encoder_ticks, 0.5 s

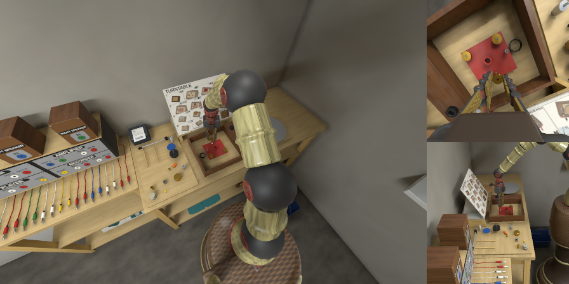R joints 8 21 31 86 1 43 -166, 619 -82 106, -1 1 -100, 38 92 1, 25. Torso joints 277. Base. Camera 47 160 899, 54 -24 -80, -41 -91 0
2142,2286,2397,3025,2058,2535,154,25,277,0,0,2048

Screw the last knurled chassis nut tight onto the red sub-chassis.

2147,2299,2405,3021,2052,2516,153,17,277,0,0,2048
